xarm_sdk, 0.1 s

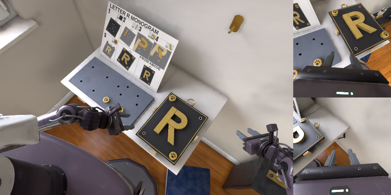R 489 -440 103, 54 39 -74, 59 -81 0, 40. L 344 31 77, 44 -45 -77, -71 -71 1, 50. Base. Camera 125 -172 906, 39 20 -90, 41 -91 -2
right.set_servo_cartesian([489.3, -439.7, 103.4, -179.8, -41.9, 35.8])
right.set_gripper_position(308)
left.set_servo_cartesian([343.6, 30.7, 77.1, 179.5, -39.3, -44.7])
left.set_gripper_position(386)
base.move(0.0, 0.0, 0.0)

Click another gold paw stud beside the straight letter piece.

right.set_servo_cartesian([489.4, -439.5, 103.4, -179.8, -41.8, 35.8])
left.set_servo_cartesian([357.0, 82.2, 74.8, 179.5, -39.2, -43.2])
base.move(-0.1, 0.0, 0.0)
